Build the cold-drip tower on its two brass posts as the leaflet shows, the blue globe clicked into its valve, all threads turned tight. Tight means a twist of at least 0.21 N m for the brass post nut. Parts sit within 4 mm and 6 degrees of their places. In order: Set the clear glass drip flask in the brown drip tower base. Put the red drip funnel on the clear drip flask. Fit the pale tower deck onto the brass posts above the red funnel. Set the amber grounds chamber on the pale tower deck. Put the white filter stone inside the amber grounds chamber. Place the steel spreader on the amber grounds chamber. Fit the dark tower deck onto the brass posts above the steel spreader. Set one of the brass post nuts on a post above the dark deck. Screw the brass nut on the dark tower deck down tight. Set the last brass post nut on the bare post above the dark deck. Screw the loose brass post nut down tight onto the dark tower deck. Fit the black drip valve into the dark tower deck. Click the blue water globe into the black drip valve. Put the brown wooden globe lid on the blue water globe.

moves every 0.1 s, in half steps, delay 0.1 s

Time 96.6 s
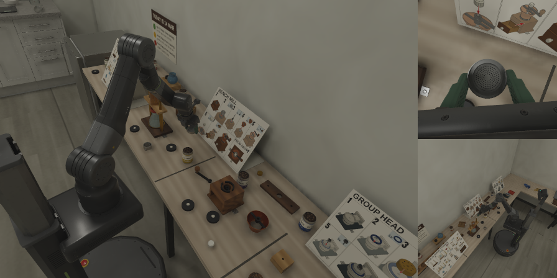C540 R492714529519594528583500445056e444587473

R429420510
R420428513500496500500
R413440514501496501500
R407448516501496501500
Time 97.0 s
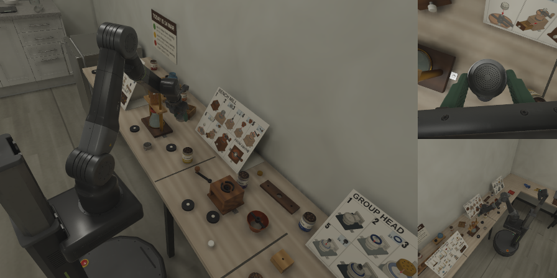C540 R476698532519594529585499447056e432577464

R404452516500494500500
R403452515
R403452515500496500500
R403452515501494501500
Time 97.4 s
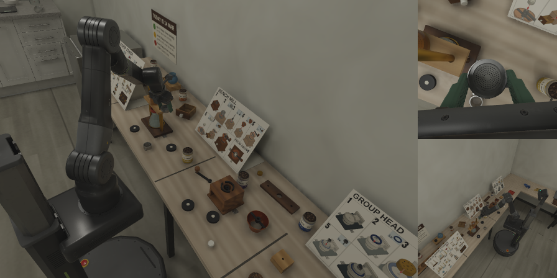C540 R458689536518594529586499449056e420571457

R403454515501494501500
R404454516
R404452516500496500500
R429462532499494501500
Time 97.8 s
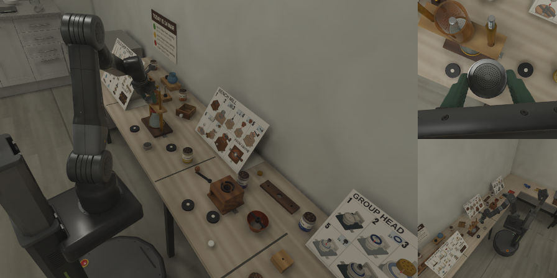C540 R435678540517594530588500452056e411567451

R471480558
R509500576
R530510575
R537510569
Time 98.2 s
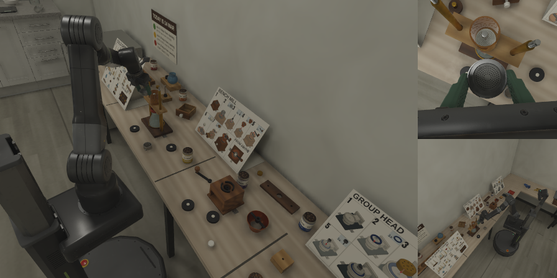C540 R430675553516594530589500454056e408570456

R536510564
R531508555
R523506541
R514502522
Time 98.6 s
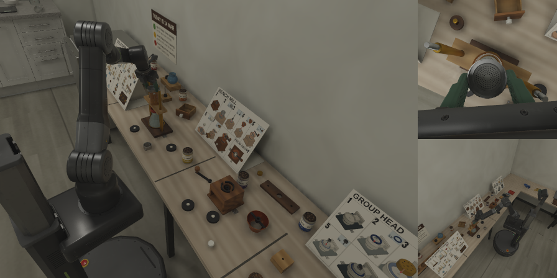C540 R436677565515594530589500454056e411577468

R505500506
hold
hold
hold
hold
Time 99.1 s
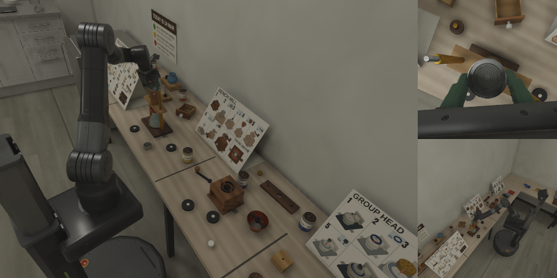C540 R438678568516594530589500454056e412579471

hold
R500496494
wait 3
R500506497501500499500
R499514496
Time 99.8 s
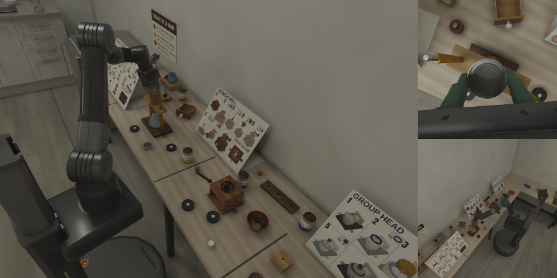C540 R438678568516594530589500454056e412579471

R499516496
R499514496
R500514497
R500512497
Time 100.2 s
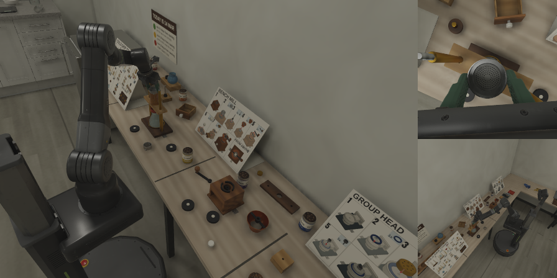C540 R438681568516594531589500454056e412580472

R500508497
hold
hold
R500500497500500500518
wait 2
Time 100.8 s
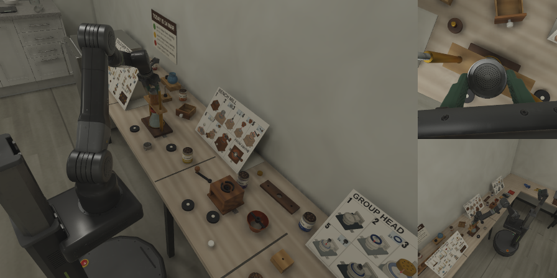C540 R438683568516594531589500454056e412580472

hold
hold
hold
R497490494
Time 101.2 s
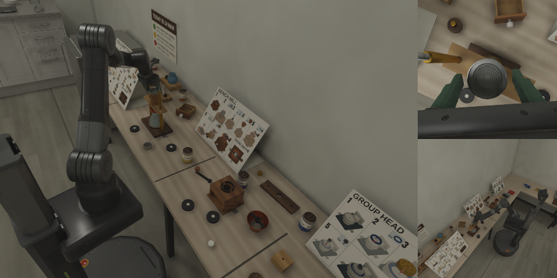C540 R438683568516594531589500454074e412580472

R496476490
R490468477
R480470456
R468474435
